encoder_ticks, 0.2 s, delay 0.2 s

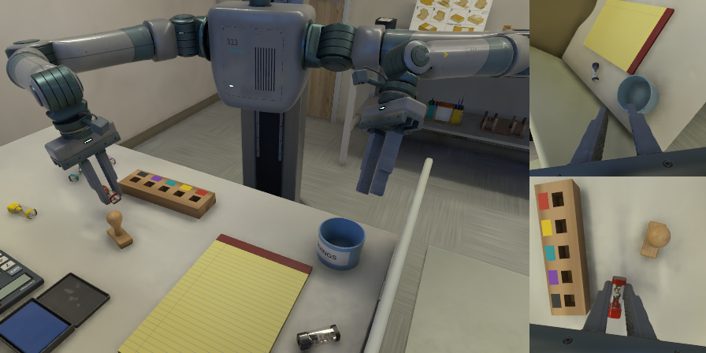R joints 88 38 -84 97 97 -93 -9, 602 -178 53, -11 10 -99, 93 -35 -14, 21. L joints 128 83 -120 139 68 -64 3, 534 381 148, 64 -10 -76, -67 -55 -49, 34. Torso joints 529. Base. Camera 1122 355 531, -80 -25 -54, -30 95 1
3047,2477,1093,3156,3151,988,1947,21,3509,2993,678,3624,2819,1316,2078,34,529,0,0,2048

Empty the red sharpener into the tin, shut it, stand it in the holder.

3047,2406,1120,3051,3298,995,2111,0,3511,2994,679,3624,2822,1315,2077,34,527,0,0,2048
